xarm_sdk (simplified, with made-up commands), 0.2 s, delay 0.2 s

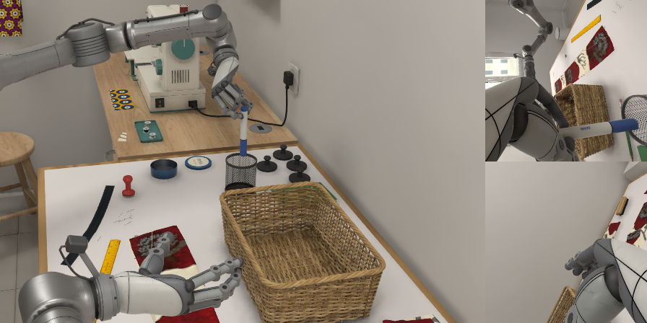R 525 -403 264, 70 71 5, 71 -69 -16, 104, tips 9 -10 133, 25 112 135, 7 113 135, -11 113 131. L 780 202 223, 52 -55 -65, 73 68 0, 3, tips 18 -38 122, 19 -66 123, 7 -49 68, -11 -47 60. Camera 342 -1185 820, 27 85 -45, 96 -28 4
right.set_servo_cartesian([525.2, -403.4, 264.4, -73.5, -80.6, -61.0])
right.set_gripper_position(850)
right.move_thumb(8.8, -9.9, 133.1)
right.move_index(24.9, 112.2, 134.9)
right.move_middle(6.5, 112.7, 135.4)
right.move_ring(-11.4, 113.1, 131.4)
left.set_servo_cartesian([779.8, 202.5, 222.9, 179.8, 49.3, 132.7])
left.set_gripper_position(28)
left.move_thumb(17.6, -37.7, 121.8)
left.move_index(18.9, -65.9, 123.2)
left.move_middle(6.8, -48.6, 67.6)
left.move_ring(-10.8, -46.9, 60.1)

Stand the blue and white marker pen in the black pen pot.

right.set_servo_cartesian([525.2, -403.4, 264.5, -73.3, -80.7, -61.2])
left.set_servo_cartesian([783.3, 195.8, 175.7, 180.1, 42.1, 132.9])
left.set_gripper_position(0)
left.move_thumb(17.8, -43.6, 120.2)
left.move_index(19.7, -60.7, 121.0)
left.move_middle(6.8, -47.8, 68.3)
left.move_ring(-10.8, -46.2, 60.2)
